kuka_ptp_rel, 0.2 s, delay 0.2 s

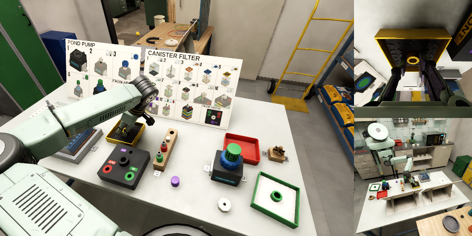R joints -68 98 93 111 109 97 65, 716 216 43, 14 46 -88, -96 29 0, 29. Torso joints 603. Base. Head 0 44. Camera 238 0 557, 73 0 -69, 0 -100 0

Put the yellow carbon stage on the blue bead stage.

PTP_REL {A1 -0.31, A2 2.09, A3 -2.59, A4 -0.58, A5 -2.66, A6 1.30, A7 1.37}
GRIP(0.0)
